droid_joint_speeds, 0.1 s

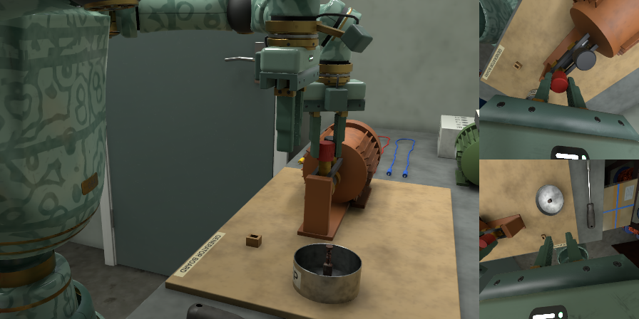R joints 108 29 -93 98 -118 109 -132, 493 -106 230, 1 0 -100, -25 -97 -1, 26. L joints 101 20 -96 79 124 -102 16, 554 92 162, 0 0 -100, 96 27 0, 29. Torso joints 294. Base. Camera 507 -705 383, -13 95 -29, 99 14 1

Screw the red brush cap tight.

[0.00, 0.00, 0.00, 0.00, 0.00, 0.00, 0.00, 0.77, -0.23, 0.01, 0.36, 0.00, -0.12, -0.31, -1.83, 1.00, 0.000, 0.000, 0.000, 0.00]
